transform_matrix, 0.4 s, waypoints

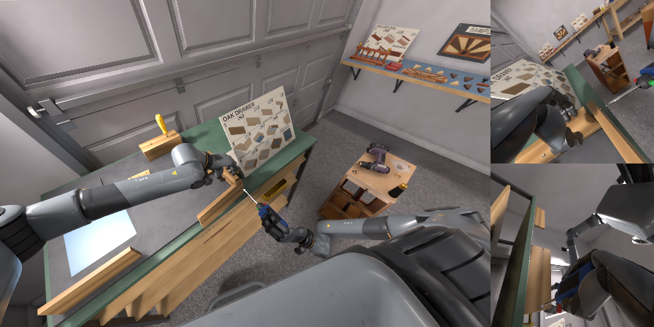R 332 -193 41, 93 36 8, -33 73 59, 36, tips 15 20 123, 26 70 125, 6 75 125, -14 68 122. L 532 -93 98, 4 -11 -99, -41 91 -11, 30, tips 17 -24 123, 26 -70 125, 6 -70 124, -15 -70 121. Base. Camera 122 -25 634, 62 -22 -75, -33 -94 0
right matrix: -0.158 -0.331 0.930 0.332 0.578 0.733 0.359 -0.193 -0.801 0.594 0.075 0.041; gripper: 0.036; thumb: 0.015 0.020 0.123; index: 0.026 0.070 0.125; middle: 0.006 0.075 0.125; ring: -0.014 0.068 0.122
left matrix: -0.914 -0.405 0.036 0.532 -0.407 0.907 -0.106 -0.093 0.010 -0.112 -0.994 0.098; gripper: 0.030; thumb: 0.017 -0.024 0.123; index: 0.026 -0.070 0.125; middle: 0.006 -0.070 0.124; ring: -0.015 -0.070 0.121
base: 0.000 0.000 0.000

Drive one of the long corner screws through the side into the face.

right matrix: -0.159 -0.330 0.931 0.333 0.578 0.733 0.359 -0.193 -0.800 0.595 0.074 0.041; gripper: 0.022; thumb: 0.022 0.065 0.104; index: 0.024 0.043 0.115; middle: 0.006 0.057 0.118; ring: -0.014 0.066 0.121
left matrix: -0.914 -0.405 0.018 0.528 -0.405 0.910 -0.090 -0.087 0.020 -0.090 -0.996 0.075; gripper: 0.032; index: 0.026 -0.071 0.124; middle: 0.006 -0.074 0.126; ring: -0.014 -0.069 0.121
